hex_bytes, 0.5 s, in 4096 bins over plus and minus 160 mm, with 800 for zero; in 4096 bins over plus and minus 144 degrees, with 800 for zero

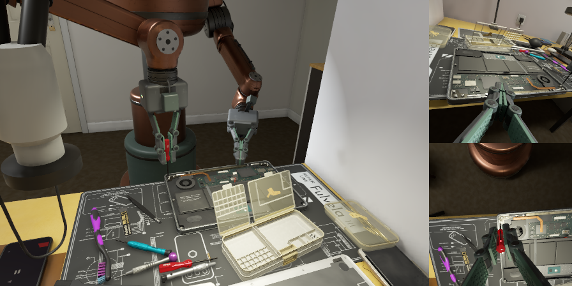R -107 334 591, 0 100 -1, 89 0 46, 12. L 84 387 679, -11 33 -94, -99 0 11, 0. Camera 422, 1 45 89, 100 -3 0

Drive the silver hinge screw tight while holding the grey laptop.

7FB81283B7FD802747FFF800800800800800800FFF
